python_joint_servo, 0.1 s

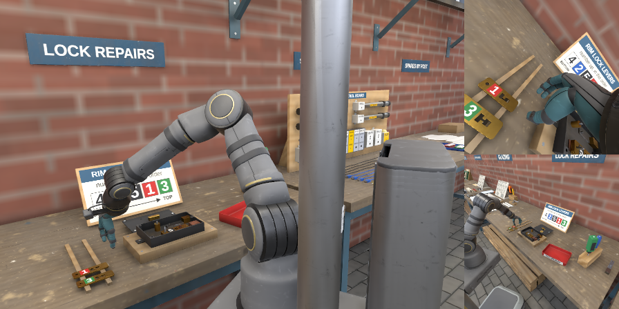R joints 42 34 53 109 -80 39 85, 548 -20 954, 0 0 -100, 91 -42 0, 40, tips 13 13 104, 20 65 105, 6 66 105. Torso joints 573. Base. Camera -140 523 1352, 47 -86 -20, -88 -47 -3
arm.servo_j([0.741, 0.586, 0.922, 1.898, -1.399, 0.687, 1.478])
arm.gripper.move(0.040)
arm.move_thumb(0.013, 0.013, 0.104)
arm.move_index(0.020, 0.065, 0.105)
arm.move_middle(0.006, 0.066, 0.105)
torso.move(0.573)
base.move(0.000, 0.000, 0.000)

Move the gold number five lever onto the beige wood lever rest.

arm.servo_j([0.959, 0.491, 0.957, 1.997, -1.341, 0.553, 1.348])
arm.gripper.move(0.041)
arm.move_thumb(0.013, 0.012, 0.104)
arm.move_index(0.020, 0.066, 0.105)
arm.move_middle(0.006, 0.065, 0.105)
